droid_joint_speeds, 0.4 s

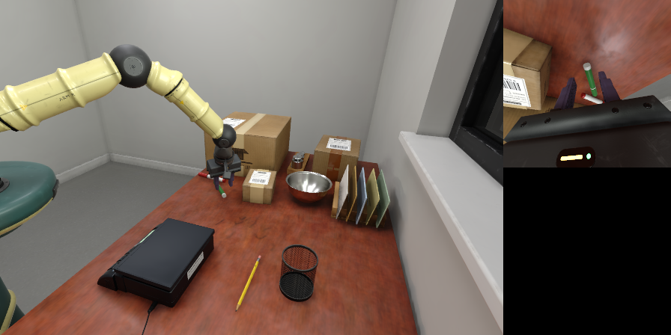R joints -7 64 -5 74 35 41 70, 678 112 61, 8 31 -95, -100 4 -8, 42. Torso joints 670. Camera 392 -693 527, 40 81 -42, 90 -44 2

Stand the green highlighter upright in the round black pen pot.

[-0.02, 0.15, 0.03, -0.06, 0.03, -0.09, -0.01, 0.71, 0.000]
